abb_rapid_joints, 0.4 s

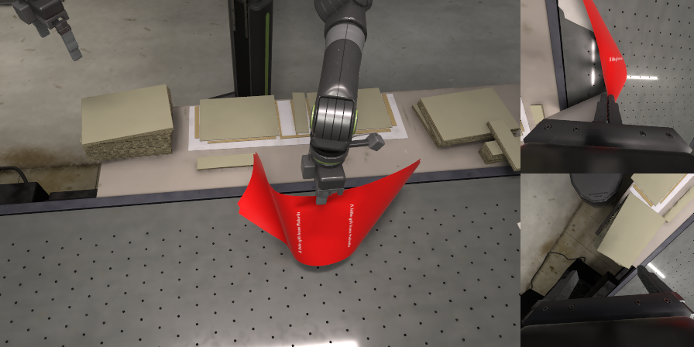R joints 57 -21 61 -7 -116 27, 590 57 320, 0 0 -100, 0 100 0, 110. L joints 21 57 49 51 -78 -74, 470 699 191, 11 10 -99, 71 69 15, 2. Torso joints 945. Camera 866 872 919, -42 -35 -84, -64 77 0
T_ROB_R: MoveAbsJ [57.3,-21.3,61.4,-6.6,-116.2,26.6], vmax, fine, tool0;
T_ROB_R: g_MoveTo 110.0;
T_ROB_L: MoveAbsJ [20.8,57.3,49.3,50.8,-78.1,-73.9], vmax, fine, tool0;
T_ROB_L: g_MoveTo 1.5;
Set_torso [945.0];

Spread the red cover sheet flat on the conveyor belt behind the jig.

T_ROB_L: MoveAbsJ [24.8,53.6,39.0,47.7,-72.8,-79.0], vmax, fine, tool0;
T_ROB_L: g_MoveTo 1.3;
